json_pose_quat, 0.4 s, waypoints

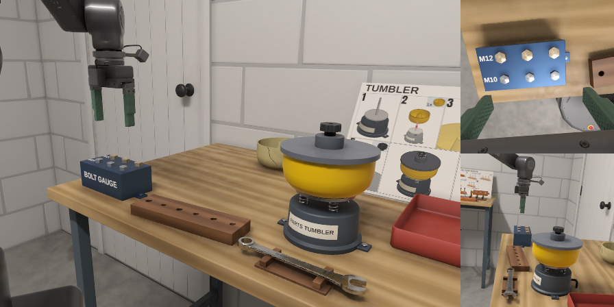R 593 -213 184, 0 0 -100, -86 -51 0, 110. Base. Camera -278 -151 318, 89 -37 -25, -38 -93 1
{"arm": {"position": [0.593, -0.213, 0.184], "rotation": [0.001, -0.868, 0.497, -0.001], "gripper": 0.110}, "base": [0.000, 0.000, 0.000]}

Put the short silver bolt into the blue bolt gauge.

{"arm": {"position": [0.608, -0.207, 0.207], "rotation": [0.001, -0.867, 0.497, -0.001]}}
